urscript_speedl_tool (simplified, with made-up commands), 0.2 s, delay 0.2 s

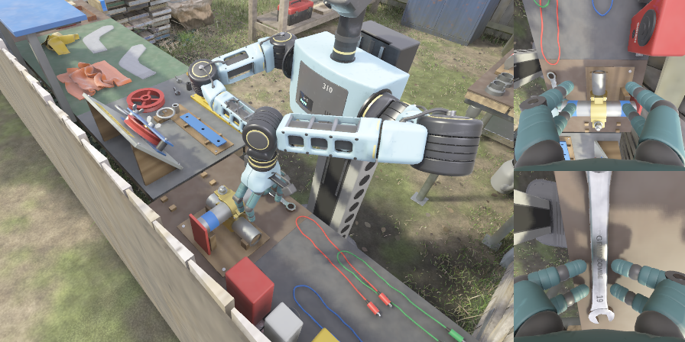R 48 813 705, -1 100 -1, -72 -2 -69, 27, tips 19 -22 109, 19 21 109, -19 22 109, -19 -22 109. L 21 593 473, 0 100 0, -72 0 -69, 70, tips 18 43 131, 19 -43 132, -19 -43 131, -19 43 132. Base. Camera 809, 2 72 70, 100 -2 0

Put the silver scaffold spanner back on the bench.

right: speedl(in_tool([-0.031, 0.001, -0.016, 0.00, 0.00, 0.00]), a=5)
right: rq_move(180)
right: set_thumb([0.000, 0.000, 0.000])
right: set_index([0.000, 0.000, 0.000])
right: set_middle([0.000, 0.000, 0.000])
right: set_ring([0.000, 0.000, 0.000])
left: speedl(in_tool([0.000, 0.000, 0.000, 0.00, 0.00, 0.00]), a=5)
left: rq_move(94)
left: set_thumb([0.000, 0.000, 0.000])
left: set_index([0.000, 0.000, 0.000])
left: set_middle([0.000, 0.000, 0.000])
left: set_ring([0.000, 0.000, 0.000])
set_base([0.000, 0.000, 0.00])
